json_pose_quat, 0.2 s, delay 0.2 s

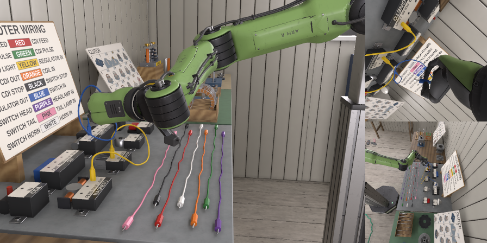R 206 -725 183, -92 -39 0, 38 -90 -21, 1, tips 18 34 107, 23 56 109, 6 44 63, -10 43 56. Base. Camera 919 -431 358, -95 -16 -28, -17 99 0
{"arm": {"position": [0.206, -0.725, 0.183], "rotation": [0.070, 0.673, 0.213, -0.705], "gripper": 0.001, "thumb": [0.018, 0.034, 0.107], "index": [0.023, 0.056, 0.109], "middle": [0.006, 0.044, 0.063], "ring": [-0.010, 0.043, 0.056]}, "base": [0.000, 0.000, 0.000]}

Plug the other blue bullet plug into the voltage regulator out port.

{"arm": {"position": [0.141, -0.744, 0.160], "rotation": [0.044, 0.701, 0.092, -0.706], "gripper": 0.000, "thumb": [0.019, 0.044, 0.101], "index": [0.021, 0.046, 0.103]}}
